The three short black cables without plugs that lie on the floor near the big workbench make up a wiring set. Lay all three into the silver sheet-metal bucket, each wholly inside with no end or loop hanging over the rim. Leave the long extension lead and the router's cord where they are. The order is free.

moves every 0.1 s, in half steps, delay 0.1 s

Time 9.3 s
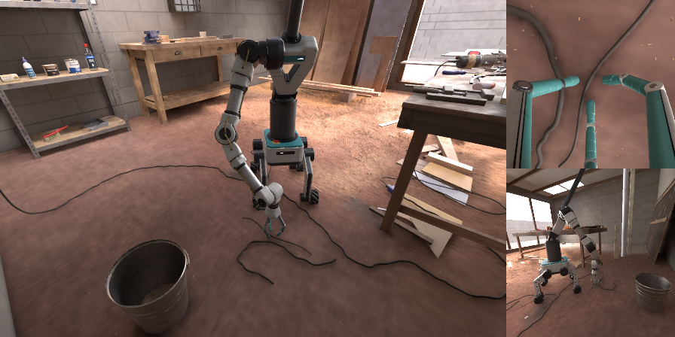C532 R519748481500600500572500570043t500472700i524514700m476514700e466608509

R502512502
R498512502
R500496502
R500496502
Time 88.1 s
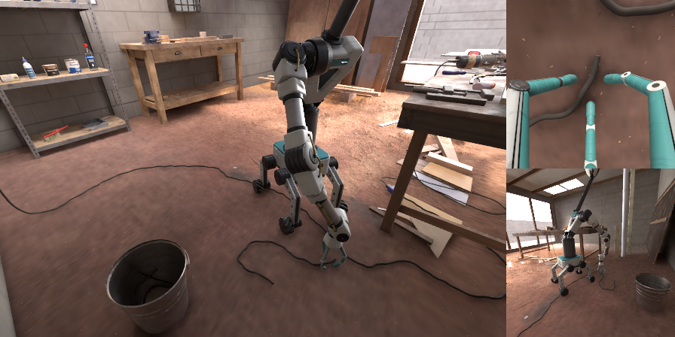C532 R583749432501600500519500402049t500468699i527515699m473515699e538599429

Rt500505500i496498500m504499500
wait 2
Rt500505500m504498500
hold
Ri500500501m500500501
Rt500506500i501500500
hold
Ri501500500
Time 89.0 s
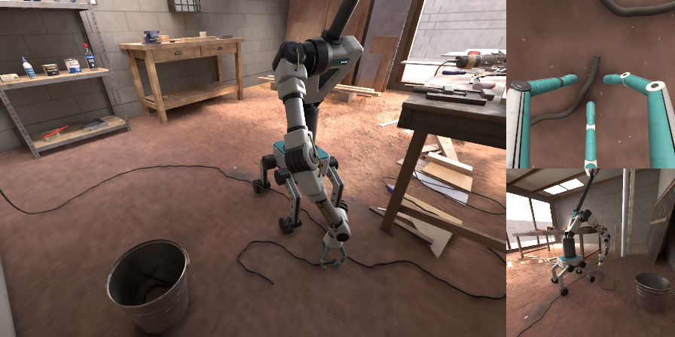C532 R583749432500600500520500402048t500470700i526515699m473516700e538599429

Rt500506499
Rt500507499m500499500
hold
Rt500505500
Rt500505500
hold
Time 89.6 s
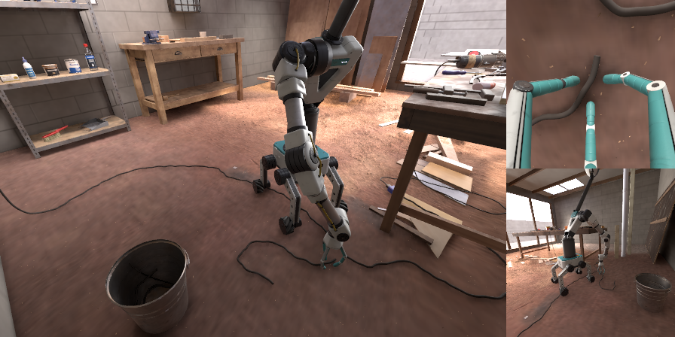C532 R583749432500600500520500402045t500474700i526515699m473516699e538599429

R498504499t500505500
hold
Rt500506499
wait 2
Rt500505500
Rt500504501
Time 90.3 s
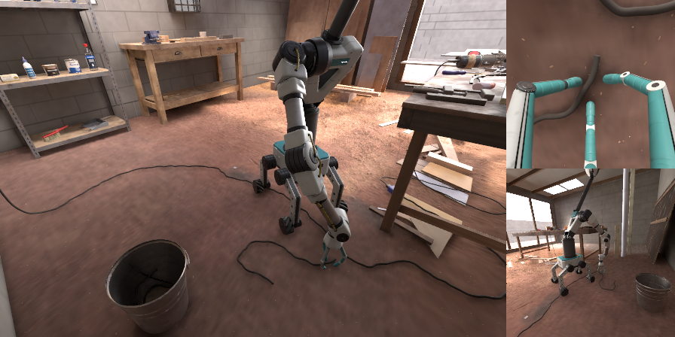C532 R583749432500600500520500402042t500478699i526514699m473515699e538599429

hold
Rt500505500
Rt500506500
hold
